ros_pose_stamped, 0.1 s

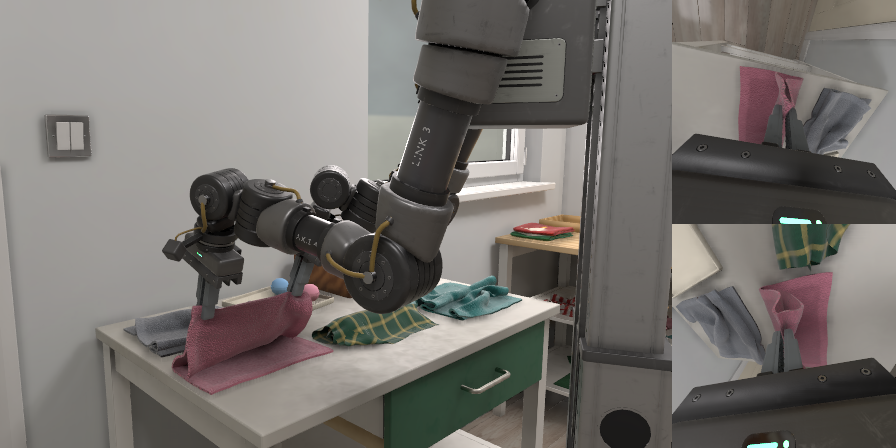R 435 -63 124, 34 1 -94, -85 43 -30, 4. L 523 113 125, 26 -13 -96, 85 -43 29, 6. Base. Camera 14 900 410, 33 -93 -15, -94 -33 0
right_pose: {position: {x: 0.4348, y: -0.0627, z: 0.1240}, orientation: {x: -0.527, y: 0.832, z: -0.086, w: 0.150}}
right_gripper: {position: 0.0037}
left_pose: {position: {x: 0.5234, y: 0.1129, z: 0.1246}, orientation: {x: 0.843, y: 0.517, z: 0.079, w: 0.126}}
left_gripper: {position: 0.0065}
base: {forward: 0.0000, left: 0.0000, turn_left: 0.000}

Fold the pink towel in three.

right_pose: {position: {x: 0.4181, y: -0.0540, z: 0.1077}, orientation: {x: -0.526, y: 0.832, z: -0.098, w: 0.146}}
right_gripper: {position: 0.0000}
left_pose: {position: {x: 0.5070, y: 0.1218, z: 0.1075}, orientation: {x: 0.842, y: 0.516, z: 0.085, w: 0.134}}
left_gripper: {position: 0.0072}
